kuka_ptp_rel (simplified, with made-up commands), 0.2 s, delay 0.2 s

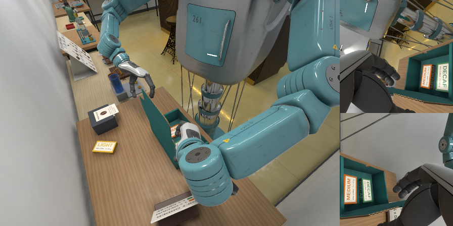R joints 62 48 -81 103 109 -45 -89, 405 -83 226, 30 32 -90, -46 87 16, 62, tips 15 8 125, 21 86 126, 4 85 126. L joints 60 30 -55 55 -72 100 46, 474 184 225, 11 -44 -89, 83 54 -16, 61, tips 15 -8 124, 21 -84 125, 4 -84 125. Torso joints 451. Base. Camera 635 351 631, -43 -51 -74, -71 70 -7

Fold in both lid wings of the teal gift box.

R: PTP_REL {A1 1.48, A2 1.03, A3 -3.73, A4 3.85, A5 -9.34, A6 7.26, A7 13.73}
R: GRIP(54.8)
R: SET_thumb({thumb_x 0.0, thumb_y 1.1, thumb_z 0.0})
R: SET_index({index_x 0.0, index_y -1.1, index_z 0.0})
L: PTP_REL {A1 -3.48, A2 3.46, A3 1.68, A4 7.53, A5 0.39, A6 -6.86, A7 7.40}
L: GRIP(54.5)
L: SET_middle({middle_x 0.0, middle_y 1.1, middle_z 0.1})
